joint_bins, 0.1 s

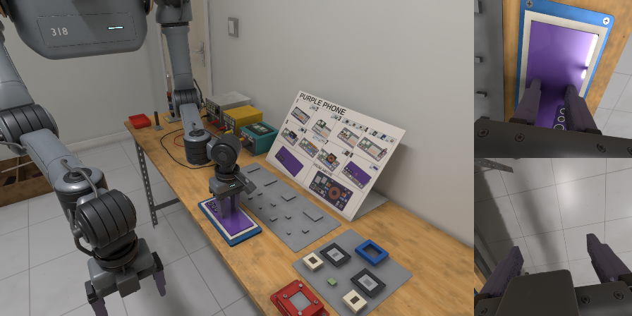R joints 33 -8 -12 56 -1 -90 15, 598 -102 99, 0 0 -100, 0 -100 0, 94. L joints 3 1 -18 89 62 -92 137, 411 213 32, 0 0 -100, 1 -100 0, 35. Torso joints 517. Base. Camera 973 -103 603, -73 45 -52, 53 85 -1

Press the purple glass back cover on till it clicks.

128 128 128 128 128 128 128 255 128 134 121 135 132 123 131 96 128 128 128 128
